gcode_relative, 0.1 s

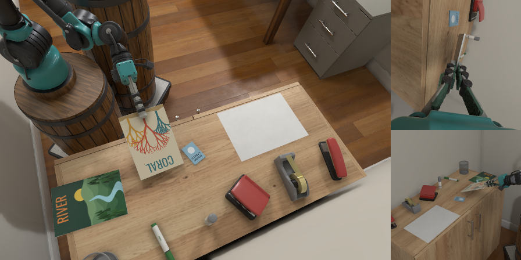R 288 454 115, 62 65 -44, 30 32 90, 2. Camera 604 706 782, -44 -10 -89, -37 92 9

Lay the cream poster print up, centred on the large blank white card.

G91 G1 X-4.8 Y6.6 Z1.9 A-0.1 B0.1 C0.0 S0.0
